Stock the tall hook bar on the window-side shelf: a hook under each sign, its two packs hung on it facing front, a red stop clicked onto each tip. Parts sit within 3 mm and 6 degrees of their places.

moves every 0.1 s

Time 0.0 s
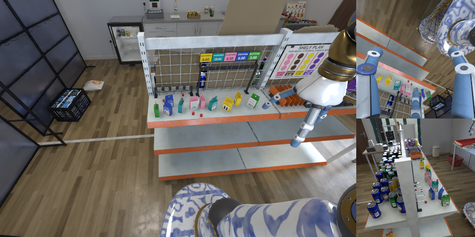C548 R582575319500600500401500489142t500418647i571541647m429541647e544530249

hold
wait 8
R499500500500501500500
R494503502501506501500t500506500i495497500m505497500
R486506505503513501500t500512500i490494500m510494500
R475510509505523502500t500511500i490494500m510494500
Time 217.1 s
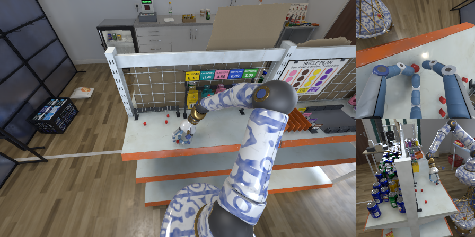C548 R499664362453587482429475565015t500488633i521512647m492506631e559555319

R499511500
R499506499
R499503499
hold
hold
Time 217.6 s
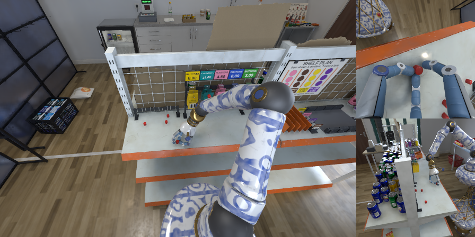C548 R498666361454587482429475566015t500488633i521512647m492506631e559557321

hold
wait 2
Ri494497501
hold
Ri494497501
Ri494496500
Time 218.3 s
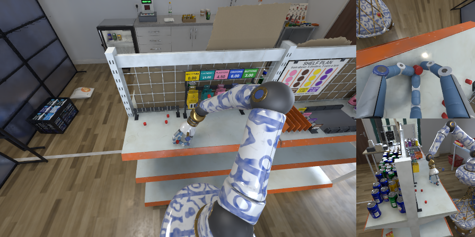C548 R498666361454587482429475565012t500488633i517510648m492506631e559557321

Ri495496501
Ri495496500
Ri493494499
hold
hold
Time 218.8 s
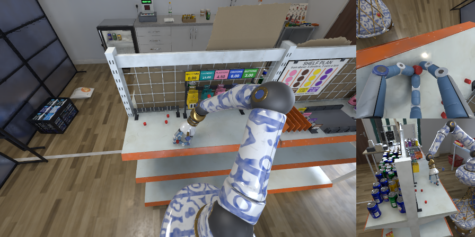C548 R498666361453587482429475566011t500488633i515509651m492506631e559557321

hold
R500498500
R500494500
R500486501502500500500
R502478503505499500500
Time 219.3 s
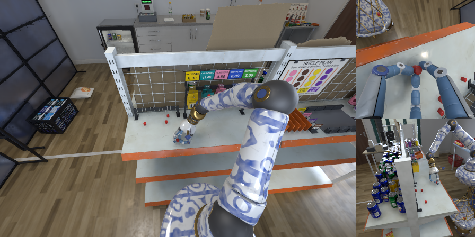C548 R499661362453587484429473565010t500487633i514508651m491505631e559555318

R507472506514497501500
R512467510524495501500
R516463514531494502500i494495499
R518462517536493502500
R519463518539493501500
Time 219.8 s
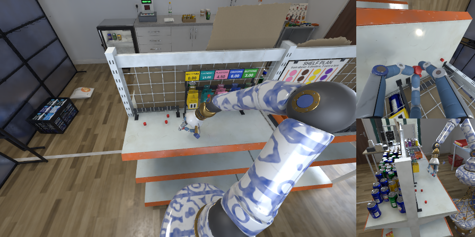C548 R506642370451583526424445534010t500487633i514507652m491505631e564542297

R519463517539493500500
R520462518539494498500
R520462520540496497500
R519462520540497496500
R518463520539497496500
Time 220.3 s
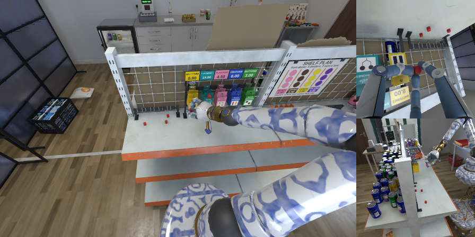C548 R517620382451549573418445483009t500487633i513506652m491506631e584548278

R514472521532498497500
R509482522523499498500
R504493519513499499500
R501500513
R500501506
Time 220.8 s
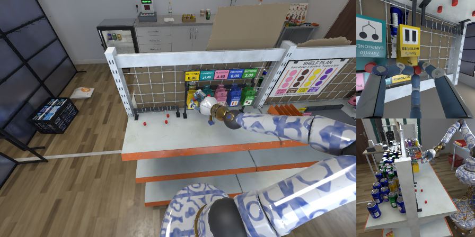C548 R520613391451528583417455466009t500487633i513506652m491506631e596560281

R499500502
hold
hold
hold
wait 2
R501501501495496500500
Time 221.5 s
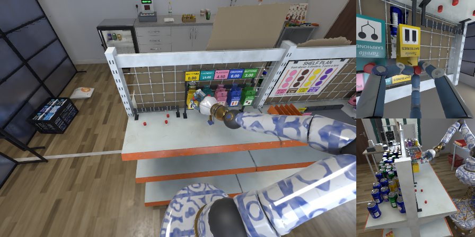C548 R520614392450528582418454466010t500487633i514506652m491506631e596560282

R502503503490492501500i494496498
R503503504487490501500i494495498
R503503505486490501500
R502502504491493501500
R500500503
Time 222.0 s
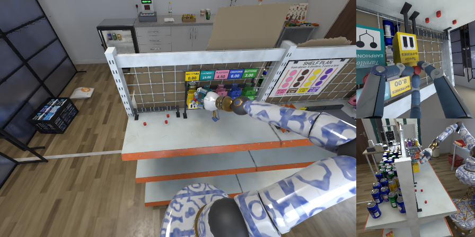C548 R521615393438542567424446464009t500487633i513506652m491506631e600566284

R500500502
R500500501
hold
hold
R499499501499500500500
R499499503
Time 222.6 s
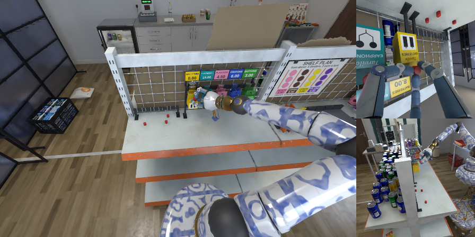C548 R521615394438542566424446464009t500487633i513506652m491506631e599566285

R500500504
R500500503500499499500
hold
R500500501500500500500
hold
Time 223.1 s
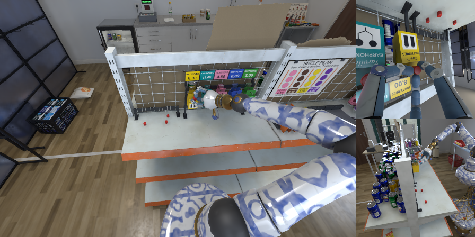C548 R521615395438543566424446463009t500487633i513506652m491506631e599566286

hold
hold
R500500502500501500500
R500499504
R500499505
R500500505
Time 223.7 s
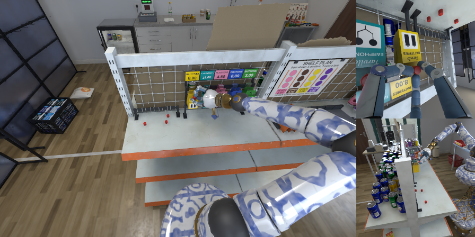C548 R521615397439543566424446464009t500487633i513506652m491506631e599566287

hold
R500500502500501500500
R500500501
R500500498
R500500497
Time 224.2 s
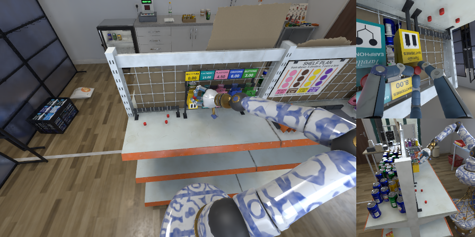C548 R521615397439543567423446465009t500487633i513506652m491506632e598565287

R500500496i494495498
Rm503500498
hold
R501500498m504499498
hold
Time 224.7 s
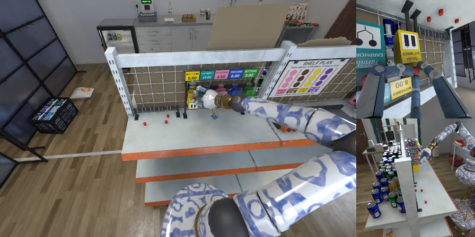C548 R521615396439543567423446465009t500487633i512505652m489507632e598565287

hold
hold
Ri505504500
hold
Ri505505500
Ri505505500
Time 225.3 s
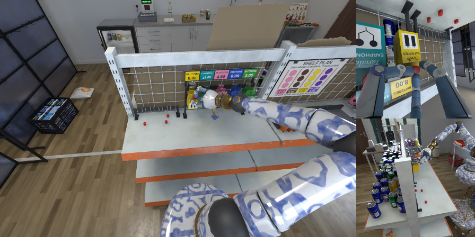C548 R521615396439543567423446465010t500488633i516509652m493506631e598565287

Ri506504500
Ri502501499
Ri500499499
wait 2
R501499498
R502499495
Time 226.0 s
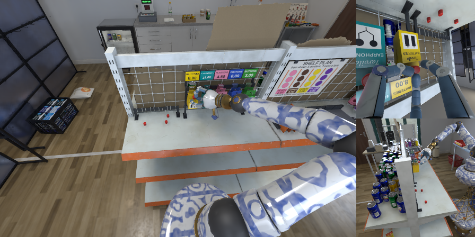C548 R521615395439543567423446465012t500488633i519510651m493506630e598565286

R502499487499500501500i500500499
R499500480497501501500i504503499
R489505481491504504500i505504499
R475512486483508507500i505503499
R460520495476512510500i502501498
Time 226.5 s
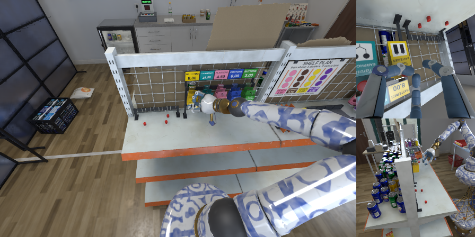C548 R516618387441548564425437478015t500488633i523513650m493505630e593558283

R450525501471514512500i500500498
R446526503469516512500i499499498
R445526503468518511500i498499498
R445525503469520510500
R446524503470521509500
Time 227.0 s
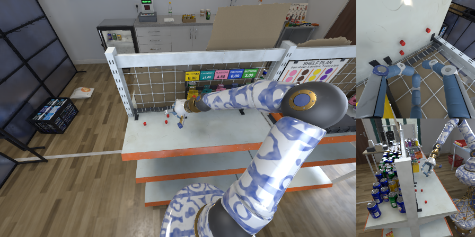C548 R487634388445569548445427541014t500488633i521512647m493505630e561545304

R446524503471522507500
R445525504471523506500
R445525504471524504500
R448526504473524503500
R457526505478520502500
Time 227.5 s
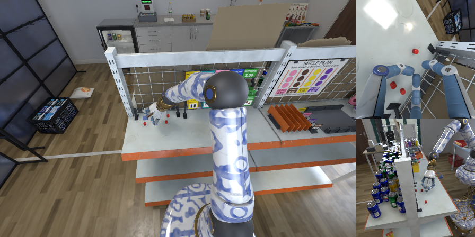C548 R457648390453584527483461590014t500488633i521512647m493505630e523548316

R469526507484515501500
R484521507492508500500
R494514506498503500500
hold
R501502501
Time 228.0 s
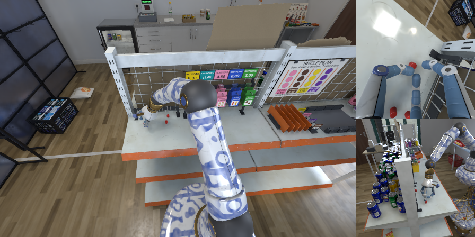C548 R448658392455587520496475597014t500488633i521512647m493505630e512557322

hold
R500500500
hold
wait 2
R500504500
R500509501
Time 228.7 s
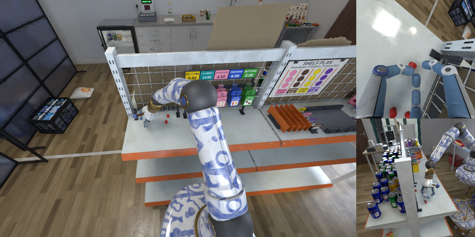C548 R448658393455587521496475597014t500488633i521512647m493505630e512557323

R499514502500500501500
R499516502
R499514501
R499510500
R499506500
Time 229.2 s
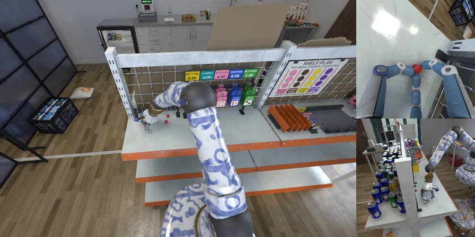C548 R448666393455587521497475597014t500488633i521512647m493505630e512561327

R500503501
hold
R500500500
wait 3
R499500500
R498500500
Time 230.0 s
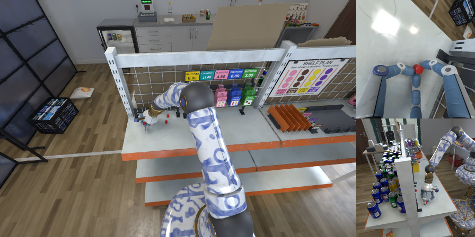C548 R448667394454587521497475597014t500488633i521512647m493505630e512562327

R498499500
R498499500
hold
hold
hold
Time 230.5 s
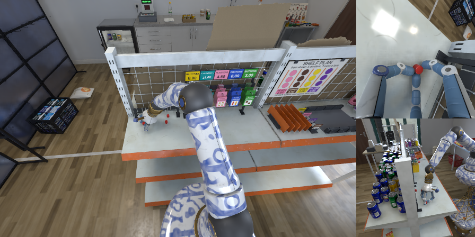C548 R447667394455587521497475597014t500488633i521512647m493505630e511562327

hold
Ri494497501
hold
Ri494497501
Ri494497501
Ri495496501
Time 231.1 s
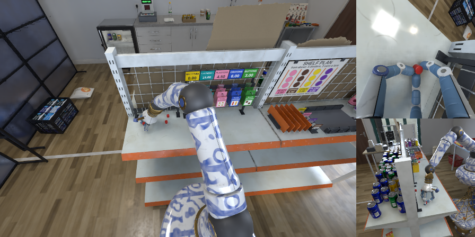C548 R447666394454587521497475597011t500488633i517510650m493505630e511562327

Ri494495500
Ri493494498
hold
hold
hold
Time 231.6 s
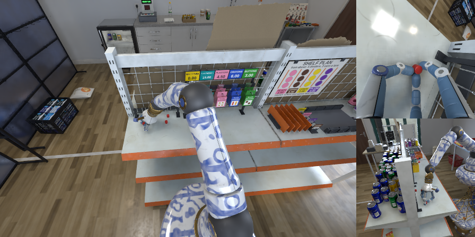C548 R447666394454586521497475597010t500487633i515509651m493505630e511562327

hold
hold
hold
Ri494494497
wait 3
R500498499
R501494499500499499500i494493497
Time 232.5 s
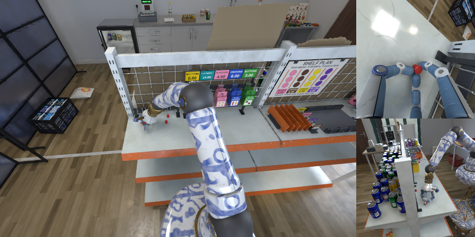C548 R447666393454586521497475597010t500487633i515509650m493505630e511562327

R503486500501498499500t500502499i495494498
R507480500503496497500i496495498
R518479499508490492500
R529479498514484486500
R540480498519479482500
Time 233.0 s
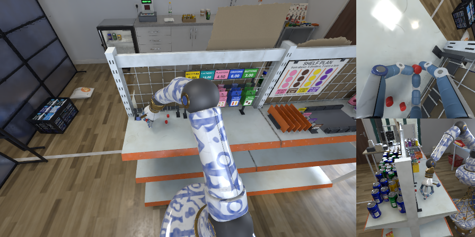C548 R455656393461589526478464591010t500486633i514508650m493505630e513554320

R546481497522476479500
R548481497522475477500
R547481497521475475500
R548481497519476473500
R548481497517476472500
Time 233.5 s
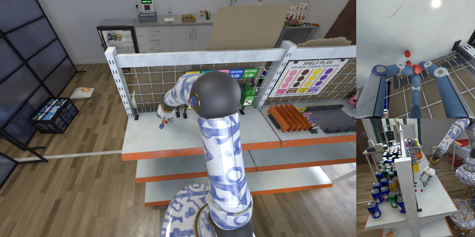C548 R481646392482586548425456550010t500486633i514508650m493505630e517541303

R548481498516477471500
R548482498515478470500
R544483498513480471500
R540484498511483472500
R540486498510484471500
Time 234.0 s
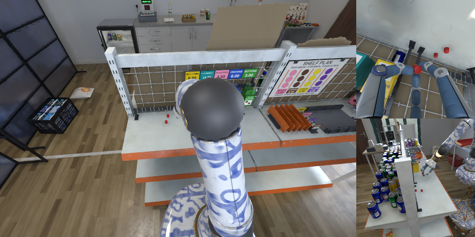C548 R506636391501575566400497506010t500486633i514508650m493506630e510536288

R542484499509484469500
R544481499509484467500
R546480498509483464500e421546490
R546479498509484462500e421562502
R546479498508486461500e434570514
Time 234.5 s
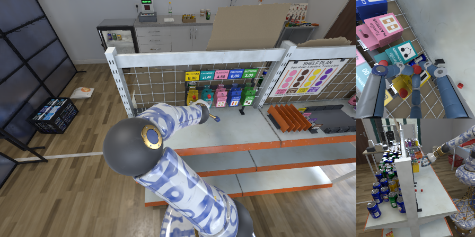C548 R531627390519556580421557479010t500487633i514508650m493506630e477553282

R548480499507488460500e449575527
R549480499506489460500e464578538
R544483501505491463500
R535489506504493470500
R524494510503495479500
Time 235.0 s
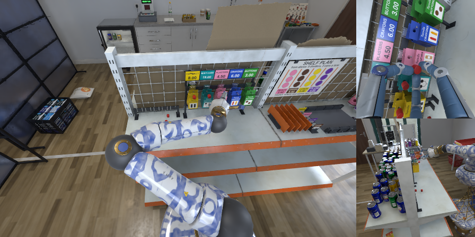C548 R555617391532531589479594474010t500487633i514508650m493506630e462588301

R511499512502497489500
R503501509
hold
R500500501
hold
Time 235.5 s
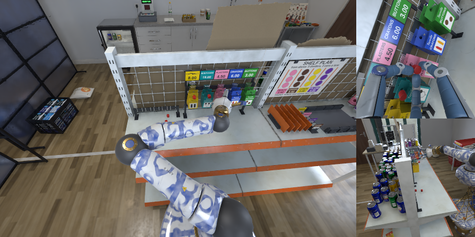C548 R558616395532527591489596476010t500487633i514508650m493506630e463595307

hold
hold
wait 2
R502501503504502501500
R503502506507503501500
R502501507505502501500
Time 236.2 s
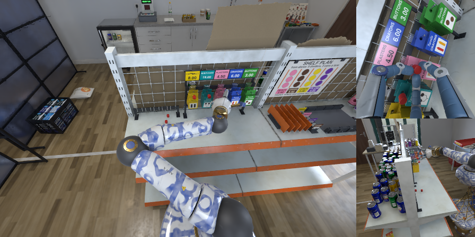C548 R559617397535522591487597482010t500487633i514508650m493506630e463598308

R501500505
R500500502501501500500
hold
hold
hold
R500499501
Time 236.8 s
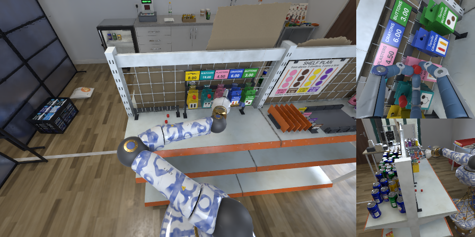C548 R559617398536521591487598483010t500487633i514508650m493506630e462600308

R500499503
R500499504
R500500504
hold
hold
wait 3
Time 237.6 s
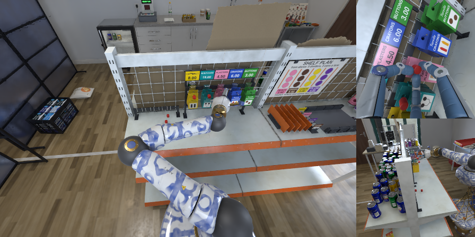C548 R559617399536521591487598483010t500487633i514508650m493506630e463600308

R500500502501499500500
R499500504
R500500505501500500500
R500499504501500500500
R499500504
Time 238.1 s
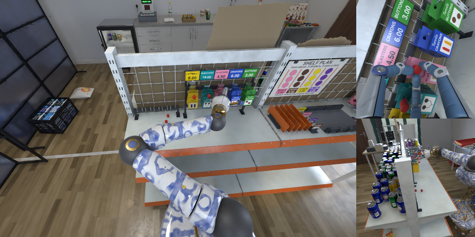C548 R559616401535519592487598485010t500487633i514508650m493506630e463601309

hold
R500500501
R500500499
R501500497
R501500496
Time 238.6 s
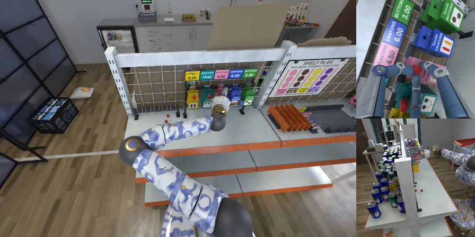C548 R559617401535519592487598485010t500486634i515507650m493506630e463601309

hold
hold
R500500498
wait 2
Ri507504500
Ri506503500
Ri506503500
